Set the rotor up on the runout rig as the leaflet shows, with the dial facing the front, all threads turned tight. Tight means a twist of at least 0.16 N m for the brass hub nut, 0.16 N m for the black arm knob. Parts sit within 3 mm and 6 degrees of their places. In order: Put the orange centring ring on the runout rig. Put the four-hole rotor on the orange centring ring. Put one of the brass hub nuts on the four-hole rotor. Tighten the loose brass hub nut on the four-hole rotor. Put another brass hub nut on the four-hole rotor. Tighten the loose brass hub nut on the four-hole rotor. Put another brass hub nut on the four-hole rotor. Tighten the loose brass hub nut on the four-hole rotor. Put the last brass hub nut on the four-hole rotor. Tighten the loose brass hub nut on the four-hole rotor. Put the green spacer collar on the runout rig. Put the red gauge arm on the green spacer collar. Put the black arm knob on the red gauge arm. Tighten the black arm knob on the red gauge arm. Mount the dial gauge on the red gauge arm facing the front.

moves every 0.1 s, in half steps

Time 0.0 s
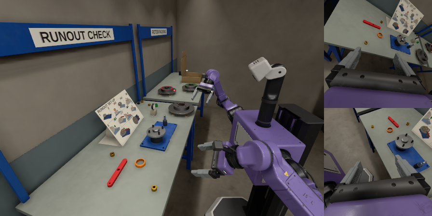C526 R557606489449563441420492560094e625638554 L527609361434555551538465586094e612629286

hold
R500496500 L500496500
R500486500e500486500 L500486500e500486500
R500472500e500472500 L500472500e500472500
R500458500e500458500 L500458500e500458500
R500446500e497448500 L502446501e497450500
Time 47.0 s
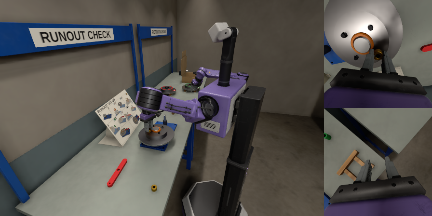C526 R570631615475587543586500550041e665596577 L472647472501600500430500429025e485560396

hold
hold
L495500503502490501510
L495500503502476501508
L497500500500440500500
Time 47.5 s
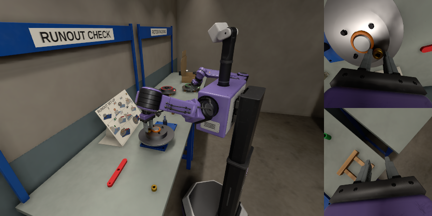C526 R570631615476587543586499550041e665596577 L472647472500600500436500423033e485560396

L498500499500402500500
L501498498500378500500
L500498500500370500500
L500500500500370500500
L500500500500370500500
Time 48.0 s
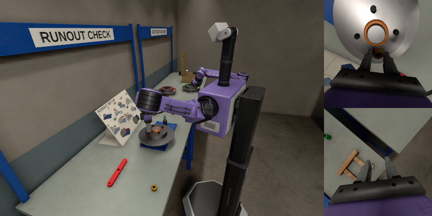C526 R570631615476587543586499550041e665596577 L471647472500600500527500404033e484561395

L500500500500370500500
L500500500500370500500
L500500500500368500500
L500500500500368500500
L500498500500370500500
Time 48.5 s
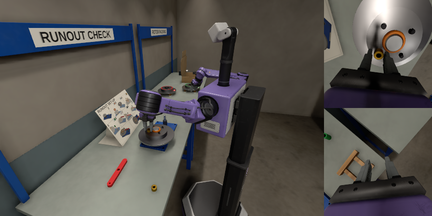C526 R570631615476587543586499550041e665596577 L471647472500600500597500475033e484563395

L500498500500370500500
L500500500499370502500
L500500500499370502500e500498503
L500500500500370500500
L500500500500370500500
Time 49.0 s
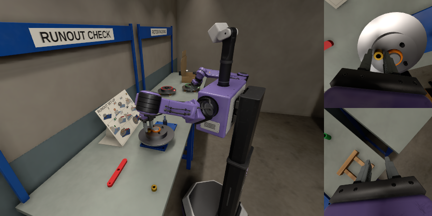C526 R570631615476587543586499550041e665596577 L471647472500600500571500570033e484563395

L501500498500368500500
L500500500500368500500
L502498501500370500500
L500498500500370500500
L500500500499370502500
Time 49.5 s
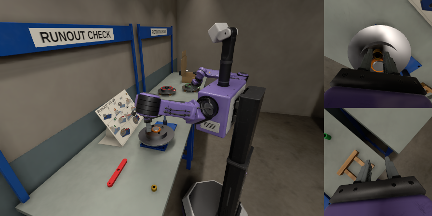C526 R570631615476587543586499550041e665596577 L472647472500600500475500597033e483565394

L500500500500370500500
L500500500500370500500
L500500500500370500500
L501500498500370500500
L500500500500376500500
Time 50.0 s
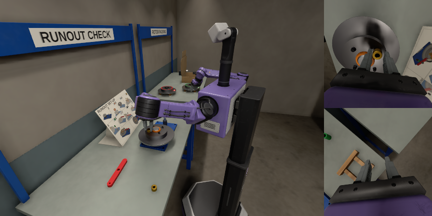C526 R570631615476587543586499550041e665596577 L472647472500600500404500527033e483567393

L500500500500416500500
L500500500500460500500
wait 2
L500500500500500500500
hold
L500500500500502500484
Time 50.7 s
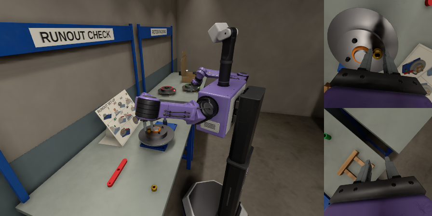C526 R570631615476587543586499550041e665596577 L472647472500600500400500500033e483568393

L500500500500508500500
L500500500500522500500
L497500500500560500500
L497500500500598500500
L497500500500622500500
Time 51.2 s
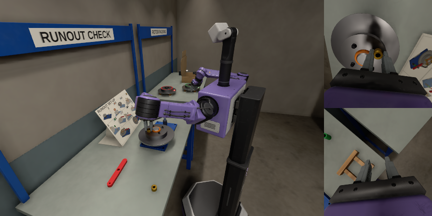C526 R570631615476587543586500550041e665596577 L472647472500600500405500532025e483567393

L497500500500630500500
L497500500500632500500
L497500500500632500500
L497500500500632500500
L497500500500632500500
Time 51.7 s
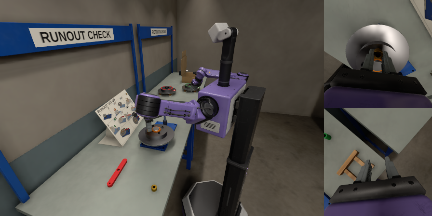C526 R570631615476587543586500550041e665596577 L472647472500600500479500598025e483565394

L497500500500632500500
L497500500500632500500
L497500500500632500500
L497500500500632500500
L497500500500632500500
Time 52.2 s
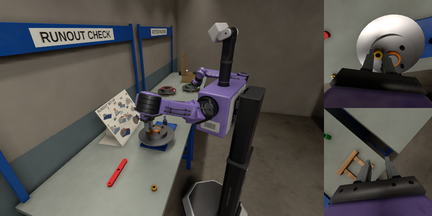C526 R570631615476587543586500550041e665596577 L472647472500600500574500567025e483564394

L497500500500632500500
L497500500500632500500
L497500500500632500500
L497500500500632500500
L497500500500632500500
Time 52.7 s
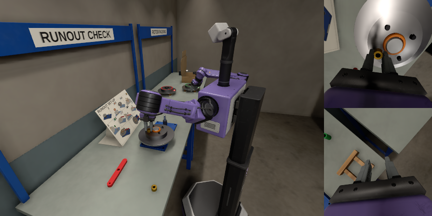C526 R570631615476587543586500550041e665596577 L472647472500600500595500470025e484563395

L497500500500632500500
L497500500500632500500
L497500500500632500500
L497500500498632499500
L497500500498632499500
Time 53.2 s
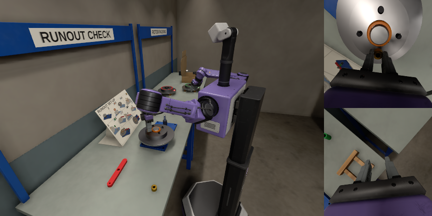C526 R570631615476587543586500550041e665596577 L472647472500600500522500402025e484562395

L497500500500632500500
L497500500500632500500
L497500500500624500500
L497500500500586500500
hold
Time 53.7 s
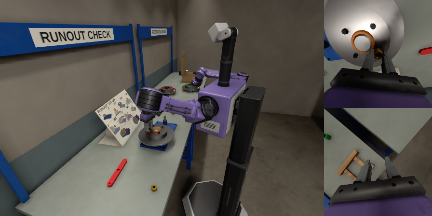C526 R570631615476587543586500550041e665596577 L472647472500600500433500426025e484561396

L497500500500512500500
hold
hold
L497500500500492500510
L497500500500478500508
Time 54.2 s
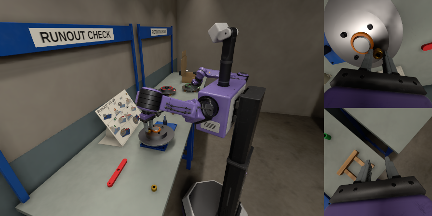C526 R570631615476587543586500550041e665596577 L472647472500600500430500428035e484561396

L500500500500440500500e502494501
L500500500500402500500
L500498500500378500500
L501500498500372500500
L500500500500370500500
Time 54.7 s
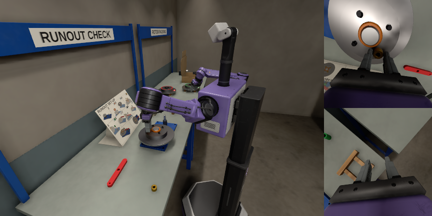C526 R570631615476587543586499550041e665596577 L472647472500600500496500400033e485560396

L500500500500370500500
L500498500500370500500
L500498500500370500500
L500500500500368500500
L500500500500368500500
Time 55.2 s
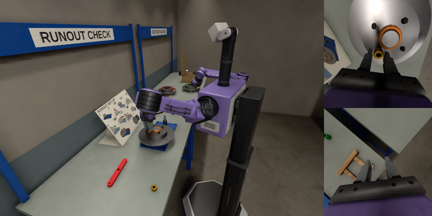C526 R570631615476587543586499550041e665596577 L472647472500600500584500446033e484562395

L500500500500370500500
L500500500500370500500
L500500500499370502500
L500500500499370502500
L501500498500370500500
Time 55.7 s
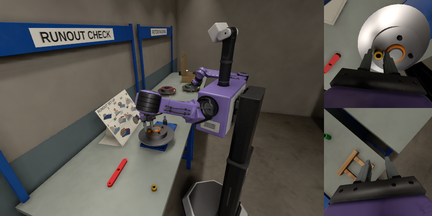C526 R570631615476587543586499550041e665596577 L472647472500600500589500545033e484563395

L501500498500370500500
L500500500500370500500
L500498500500368500500
L500498500500368500500
L500500500500370500500
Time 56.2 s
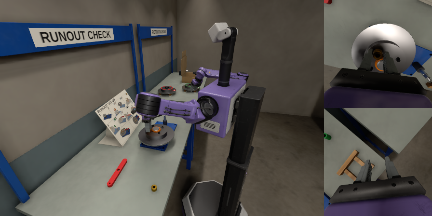C526 R570631615476587543586499550041e665596577 L472647472500600500505500600033e483565394

L500500500500370500500
L500500500500370500500
L500500500500370500500
L500500500500370500500
L500500500500370500500
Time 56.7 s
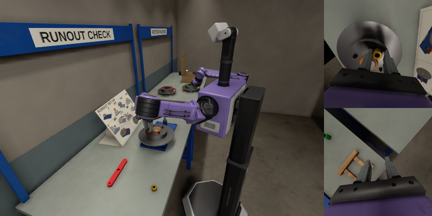C526 R570631615476587543586499550041e665596577 L472647472500600500417500555033e483567393

L500500500500376500500
L501500498498416499500
L501500498498460499500
L500500500500490500500
hold
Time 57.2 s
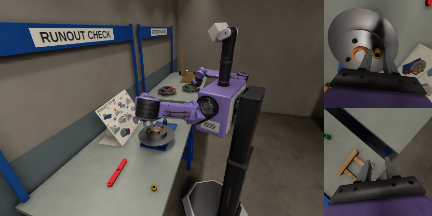C526 R570631615476587543586499550041e665596577 L472647472500600500400500500033e482568393

hold
L500500500500508500484
L500500500500522500500
L497500500500560500500
L497500500500598500500
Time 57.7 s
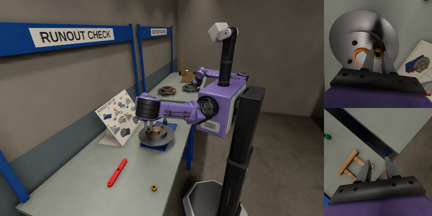C526 R570631615476587543586500550041e665596577 L472647472501600500401501515025e482568393

L497500500500622500500e503484505
L497500500502630501500
L497500500502632501500
L497500500500632500500
L497500500500632500500
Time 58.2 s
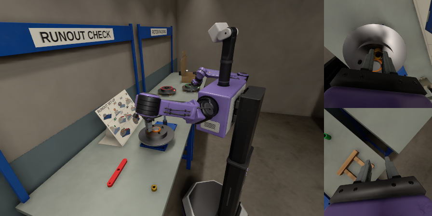C526 R570631615476587543586500550041e665596577 L472647472501600500460501592025e483565394

L497500500502630501500
L497500500502630501500
L497500500500632500500
L497500500500632500500
L497500500500632500500
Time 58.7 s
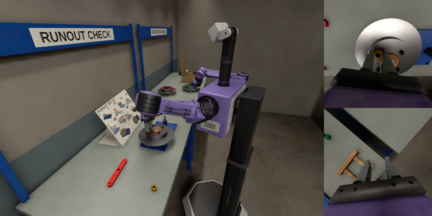C526 R570631615476587543586500550041e665596577 L472647472500600499559500581025e483563395

L497500500500630500500
L497500500501630498500
L497500500501632498500
L497500500501632498500
L497500500500632500500
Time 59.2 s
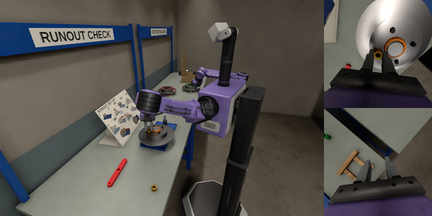C526 R570631615476587543586500550041e665596577 L472647472500600500599500490025e484562395

L497500500500630500500
L497500500500630500500
L497500500500632500500
L497500500500632500500
L497500500500632500500
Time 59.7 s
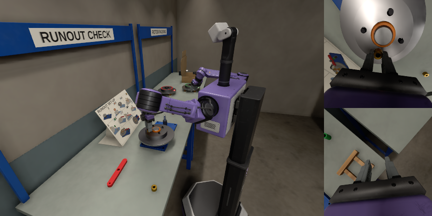C526 R570631615476587543586500550041e665596577 L472647472500600500541500409025e484561395

L497500500500630500500
L497500500500630500490
L497500500500630500500
L497500500500624500500
L497500500500586500500
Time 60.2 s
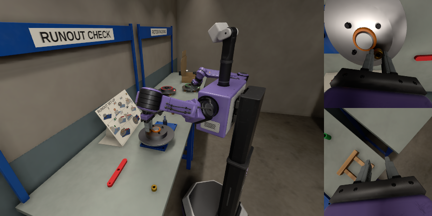C526 R570631615476587543586500550041e665596577 L472647472500600500443500418025e485560396

L497500500500542500500
hold
hold
hold
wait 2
L497498500500490500510
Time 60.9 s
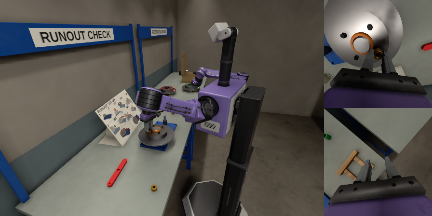C526 R570631615476587543586500550041e665596577 L472647472500600500429500429025e485560396

L497498500500476500508
L497498500500440500500
L500500500500402500500
L500500500500378500500
L500500500500370500500
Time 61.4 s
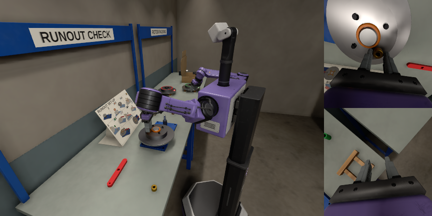C526 R570631615476587543586499550041e665596577 L472647472500600500485500401033e484561396

L500500500500370500500
L500500500500370500500e500498500
L501500498500370500500
L501500498500370500500
L500500500500370500500
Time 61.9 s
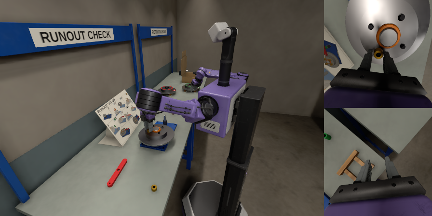C526 R570631615476587543586499550041e665596577 L472647472500600500578500437033e484561395

L500500500500368500500
L500500500500368500500
L500500500500370500500
L500498500500370500500
L500498500499370502500
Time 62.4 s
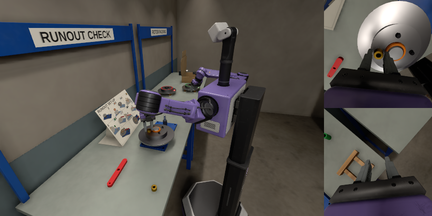C526 R570631615476587543586499550041e665596577 L472647472500600500593500536033e484563395

L500498500499370502500
L500500500499370502500
L500500500502370501500
L500500500502370501500
L500500500500370500500
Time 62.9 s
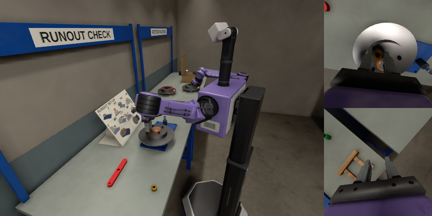C526 R570631615476587543586499550041e665596577 L472647472500600500516500599033e483564394

L501500498500368500500
L500500500500368500500
L500500500500370500500
L500500500500370500500
L500500500500370500500
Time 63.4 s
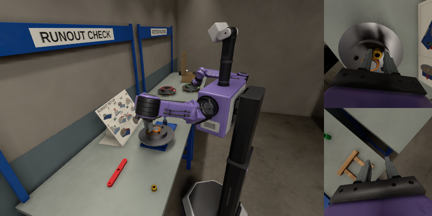C526 R570631615476587543586499550041e665596577 L472647472500600500423500564033e483566393

L500500500500370500500
L500500500500376500500
L500500500500416500500
L500500500500460500500
hold
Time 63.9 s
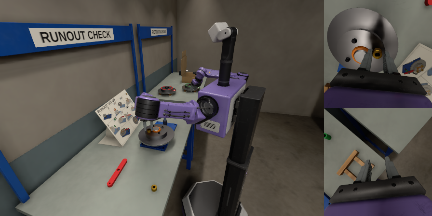C526 R570631615476587543586499550041e665596577 L472647472500600500400500500033e482568393

hold
hold
L500500500500508500484
L500500500500522500500
L497500500500560500500e503488503
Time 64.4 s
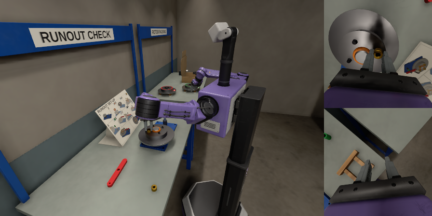C526 R570631615476587543586500550041e665596577 L472647472500600500400500509025e482568393

L497500500500598500500
L497500500500622500500
L497500500500630500500
L497500500500632500500
L497500500500632500500
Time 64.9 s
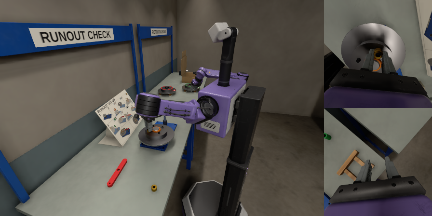C526 R570631615476587543586500550041e665596577 L472647472501600500450501587025e483565394

L497500500502632501500
L497500500502632501500
L497500500500632500500
L497500500500632500500
L497500500500632500500
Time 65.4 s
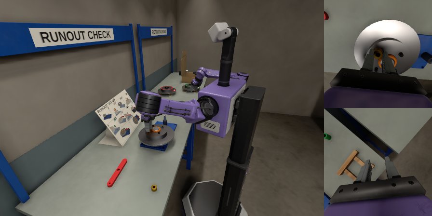C526 R570631615476587543586499550041e665596577 L472647472500600499550500587025e483564395

L497500500502632501500
L497500500500632500500
L497500500500632500500
L497500500501632498500
L497500500501632498500
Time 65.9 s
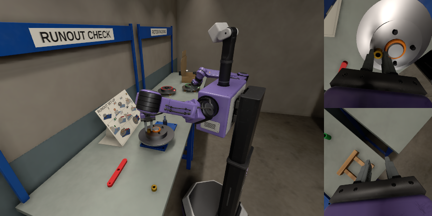C526 R570631615476587543586500550041e665596577 L472647472500600500600500501025e484562395

L497500500500632500500
L497500500500632500500
L497500500500632500500
L497500500500632500500
L497500500500632500500
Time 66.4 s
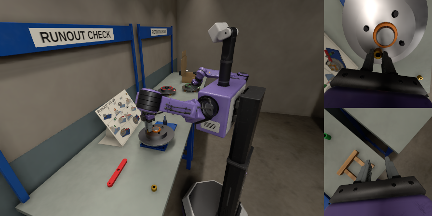C526 R570631615476587543586500550041e665596577 L472647472500600500551500414025e484561395

L497500500500632500500
L497500500500632500500
L497500500500632500500
L497500500500632500500
L497500500500624500500
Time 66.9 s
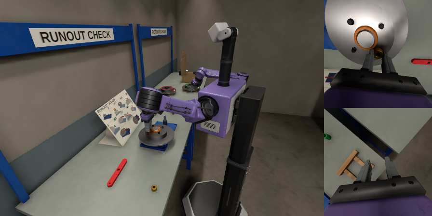C526 R570631615476587543586500550041e665596577 L472647472500600500452500413025e484561396

L497500500500586500500
L497500500500542500500
hold
hold
hold
L497500500500492500510
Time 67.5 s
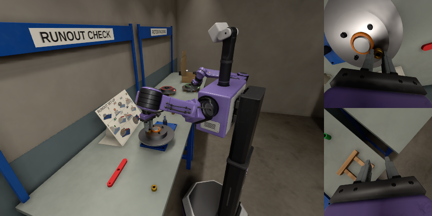C526 R570631615476587543586500550041e665596577 L472647472500600500429500429025e485560396

L497500500500478500508
L497500500500440500500
L500500500500402500500
L501498498500378500500
L501498498500372500500
